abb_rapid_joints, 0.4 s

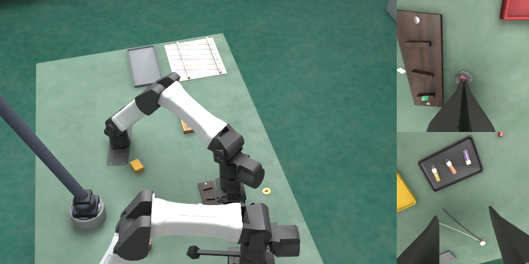R joints 1 27 73 82 91 1, 399 -297 115, -3 -1 -100, 0 100 -1, 75. L joints 39 42 71 63 86 -46, 409 43 15, 1 -11 -99, 100 9 0, 2. Camera 373 -936 1262, -3 71 -70, 100 -1 -5
T_ROB_R: MoveAbsJ [0.8,26.9,72.9,82.2,90.7,0.9], vmax, fine, tool0;
T_ROB_R: g_MoveTo 75.0;
T_ROB_L: MoveAbsJ [38.8,41.9,70.6,63.2,85.6,-45.7], vmax, fine, tool0;
T_ROB_L: g_MoveTo 2.5;

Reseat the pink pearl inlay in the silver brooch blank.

T_ROB_L: MoveAbsJ [38.8,42.2,68.3,65.4,86.0,-43.1], vmax, fine, tool0;
